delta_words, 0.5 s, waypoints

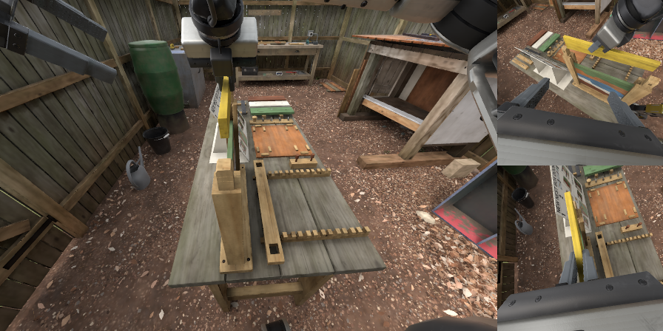R -48 105 388, -4 79 61, 100 0 7, 11. L -222 33 299, 56 61 55, 45 33 -83, 110. Base. Head -11 41. Camera 517, 0 66 75, 100 0 0

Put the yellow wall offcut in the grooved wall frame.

R left 2 down 53 near 2 tipleft 1 close 11 L right 0 B500500500
